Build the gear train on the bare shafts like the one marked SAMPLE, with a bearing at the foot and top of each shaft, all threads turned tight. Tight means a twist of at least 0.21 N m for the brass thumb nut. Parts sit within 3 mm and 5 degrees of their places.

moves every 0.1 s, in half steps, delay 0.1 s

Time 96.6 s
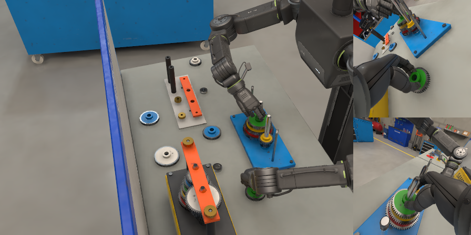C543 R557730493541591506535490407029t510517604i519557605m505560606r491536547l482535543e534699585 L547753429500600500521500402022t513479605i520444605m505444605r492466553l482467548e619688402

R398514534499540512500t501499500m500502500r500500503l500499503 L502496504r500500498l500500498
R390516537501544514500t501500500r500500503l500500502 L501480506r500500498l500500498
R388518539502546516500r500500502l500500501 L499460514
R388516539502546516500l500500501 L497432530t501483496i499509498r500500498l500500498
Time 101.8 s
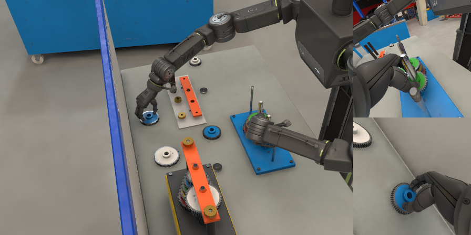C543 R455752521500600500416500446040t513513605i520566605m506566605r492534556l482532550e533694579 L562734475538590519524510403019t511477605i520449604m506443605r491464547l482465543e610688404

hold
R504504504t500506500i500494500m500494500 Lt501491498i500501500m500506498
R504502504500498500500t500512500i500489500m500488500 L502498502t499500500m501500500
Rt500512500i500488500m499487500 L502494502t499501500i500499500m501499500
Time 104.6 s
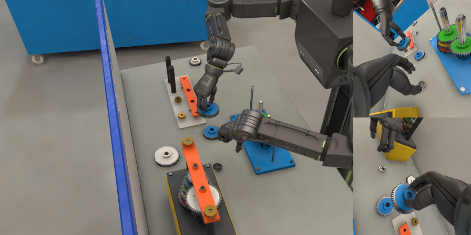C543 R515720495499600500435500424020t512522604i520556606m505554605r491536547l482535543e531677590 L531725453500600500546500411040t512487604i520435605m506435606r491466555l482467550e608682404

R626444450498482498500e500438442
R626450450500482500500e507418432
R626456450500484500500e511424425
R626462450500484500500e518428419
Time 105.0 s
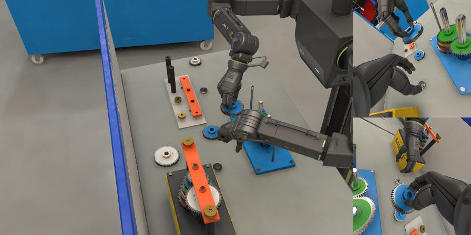C543 R536711487500600500444500417020t512522604i520556606m505554605r491536547l482535543e531668580 L531725453500600500546500411040t512487604i520435605m506435606r491466555l482467550e608682404

R623470452500484498500e522434422
R602478460500486498500e521450432
R579484470500490498500e517470445
R552488483500494500500e512486463
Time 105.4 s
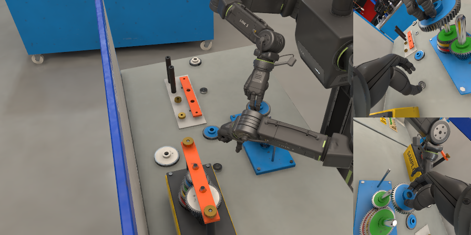C543 R555706478500600500451500413020t512522604i520556606m505554605r491536547l482535543e534656567 L531725453500600500546500411040t512487604i520435605m506435606r491466555l482467550e608682404

R531492491498496500500e506496480
Re503498490
hold
Rt501521493i498487496
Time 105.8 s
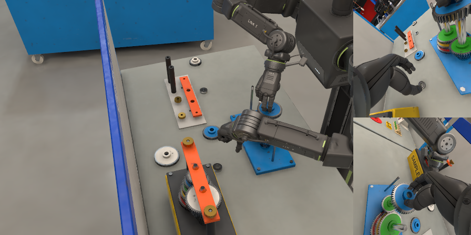C543 R562706475500600500454500411020t512522604i520556606m505554605r491536547l482535543e535655562 L531725453500600500546500411040t512487604i520435605m506435606r491466555l482467550e608682404

hold
hold
hold
hold
R502496504
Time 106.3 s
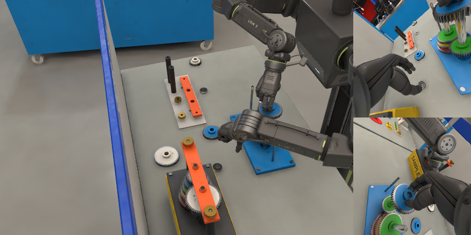C543 R562706475500600500454500411020t512522604i519556606m504554605r491536547l482535543e535654562 L531725453500600500546500411040t512487604i520435605m506435606r491466555l482467550e608682404

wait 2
R502514502
R502530502
R502542502
R500546502
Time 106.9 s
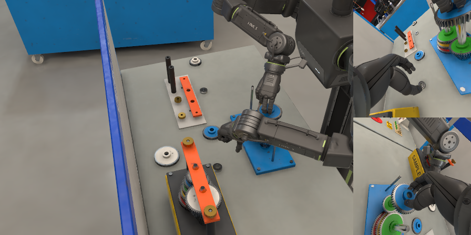C543 R562709475500600500454500411020t512522604i519556606m504554605r491536547l482535543e535656562 L531725453500600500546500411040t512487604i520435605m506435606r491466555l482467550e608682404

R500546502496500496500
R502546504493500491500
R499546506484500482500
R499548508478500476500
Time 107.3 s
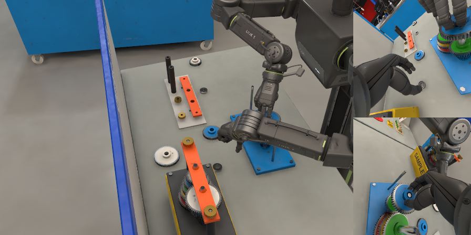C543 R562717475503600497454499411020t512522604i519556606m504554605r491536547l482535543e534662562 L531725453500600500546500411040t512487604i520435605m506435606r491466555l482467550e608682404

R499548508474500473500e485572549
R499544508476500474500
R501540506484500480500
R503536506491500489500
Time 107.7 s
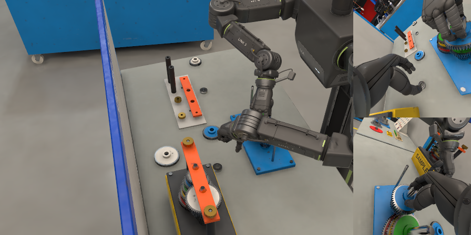C543 R562725475517597484453494412020t511522604i519556606m504554605r491536547l482535543e531673570 L531725453500600500546500411040t512487604i520435605m506435606r491466555l482467550e608682404

R504526504
hold
hold
hold
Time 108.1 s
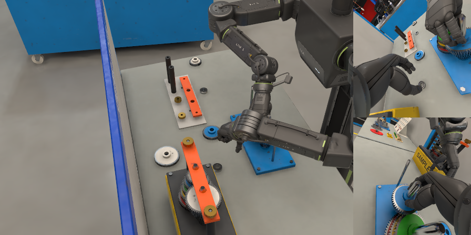C543 R562729475520596482453493412020t510522604i519556606m504555605r491536547l482535543e531679572 L531725453500600500546500411040t512487604i520435605m506435606r491466555l482467550e608681404

hold
Rt502510497i499493498m501495498 L487504509
R504496502t500499500i500499500m500499500 L470508515500502500500
R504494502i500501500m500501500 L447518527500504500500
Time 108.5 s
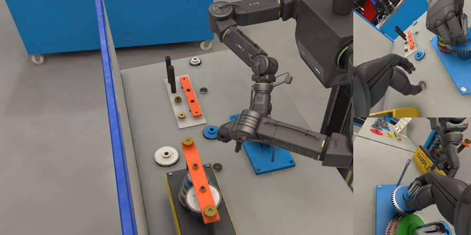C543 R562729475520596482453493412021t510522604i520557606m505555605r491536547l482535543e531679572 L530725454500600500546500411040t512487604i520435605m506435606r491466555l482467550e607682404

R504488502t500498500i500501500m500501500 L428524537500506500500
R502478504t500498500i500502500m500502500 L421530548500508500500
R500466504t500498500i500503500m500502500 L420534558498508502500
R487444511t501493500i500508499m500508499r500500502l500500502 L429538569498510502500
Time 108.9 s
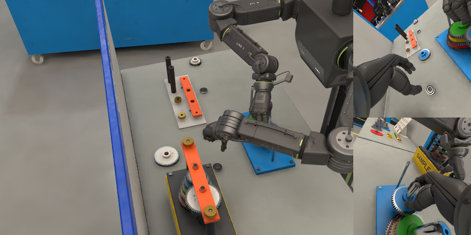C543 R562727476521596482453493412026t510520604i520559606m504558606r491536547l482535543e531678572 L518729460501600500543500409040t512487604i520435605m506435606r491466555l482467550e596684409

R472426519t502493500r500499503l500499503 L440542578498510502500
R450420539500502500500t502495500m501506500r500498506l501498505e500440558 L459544590500510502500
R430428561502504502500i500501500r500499503l500499503e504444583 L478544596500510502500e449522547
R416454582504506504500l500500503e508462603 L500542600500510502500e462518538
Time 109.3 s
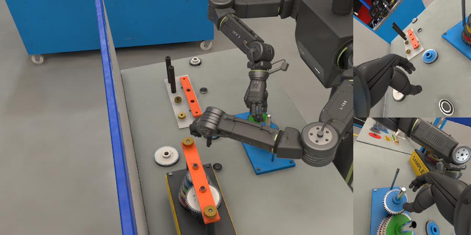C543 R556716479520596482452494412040t512513604i520566605m505565605r491534551l482533547e531671577 L508737472501600500537499407040t512487604i520435605m506435606r491466555l482467550e583689418

R410482598504508504500r500500502l500500502e513484614 L518538600500510502500e471516531
R413506610506510505500e519502616 L531534595500508502500
R418518617505510507500e526508621 L538530588500506500500
R428524623507510507500r500500502l501500501e535510618 L535522570500506500500
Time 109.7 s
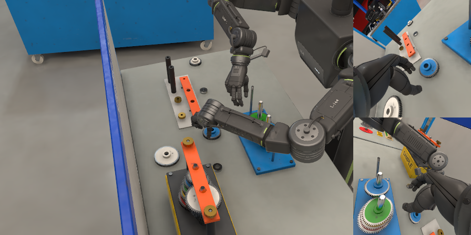C543 R541713495517597483449494414040t512513604i520566605m505566605r491534553l482533549e532666595 L511743488500600499532499405040t512487604i520435605m506435606r491466555l482467550e577691424

R435528626507510507500e543512617 L531516551
R445530629508510505500e551514614 L521510532
R453536632508510505500e559516610 L516506520
R461538633508510505500
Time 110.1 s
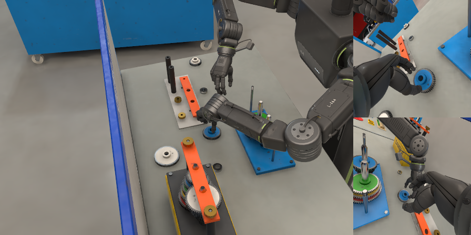C543 R530718516513598485444495417040t512513604i520566605m505566605r491534555l482533550e539668615 L515746497500600499530499405040t512487604i520435605m506435606r491466555l482467550e576693426

R465538633508510505500
R467538635508510505500
R467538635508510505500
R467540635508510505500
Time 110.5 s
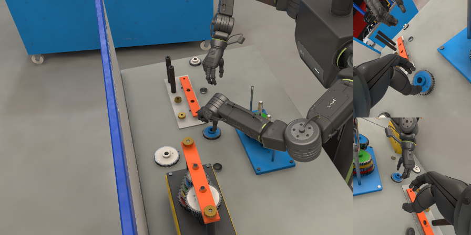C543 R523724539509599488439496421040t512513604i520566605m505566605r491534555l482533550e551672633 L516746497500600499530499405040t512487604i520435605m506435606r491466555l482467550e576693426

R467540633508510505500
R467540633508510505500
R467540633508510505500
R467540635508510505500
